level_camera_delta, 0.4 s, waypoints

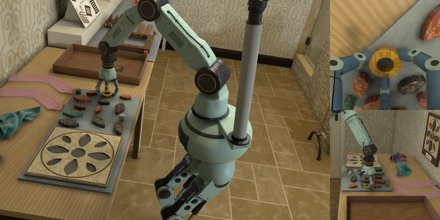R -195 887 1529, 0 100 0, 21 0 -98, 50, tips 0 -33 146, 29 16 146, -29 16 146. Base. Camera 921, 6 53 85, 99 -12 0

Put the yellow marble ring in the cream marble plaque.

R500481498500500500485t500512496i484492494m516491494 B499500500
